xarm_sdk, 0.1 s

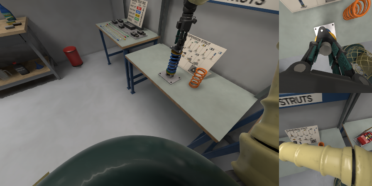R 895 -246 328, 0 -1 -100, -99 -13 0, 33. Base. Camera 127 4 660, 63 4 -77, 6 -100 0
arm.set_servo_cartesian([894.5, -246.1, 328.5, 180.0, -0.3, -82.7])
arm.set_gripper_position(247)
base.move(0.0, 0.0, 0.0)

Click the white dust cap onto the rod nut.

arm.set_servo_cartesian([894.2, -246.5, 323.6, 180.0, -0.3, -82.7])
arm.set_gripper_position(149)
